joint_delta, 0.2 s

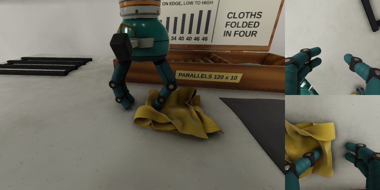R joints 117 30 -95 100 99 -71 8, 401 40 18, -1 -4 -100, 11 99 -4, 46, tips 0 -31 145, 12 32 146, -12 32 146. L joints 135 103 -113 116 -73 85 5, 399 385 156, -1 1 -100, 87 -50 -2, 44, tips 0 31 146, 12 -30 147, -12 -29 147. Torso joints 441. Base. Head 8 30. Camera 194 13 154, 86 12 -50, 14 -99 0

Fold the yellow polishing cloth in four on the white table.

R500502500502500499500499t500500500i500499500m500499500 L500500500500500500500499t500501500i500500500m500500500 B500500500
